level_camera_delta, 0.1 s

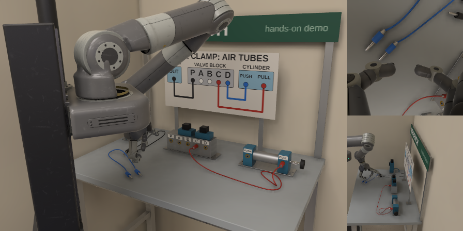R -143 498 1179, 9 96 28, 25 -29 92, 34, tips 0 -29 158, 30 120 161, 0 27 160, -30 125 157. Base. Camera 577, -1 28 96, 100 3 0

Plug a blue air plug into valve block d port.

R468507487491522505499t500500500i500504496m500500500r500500501 B500500500
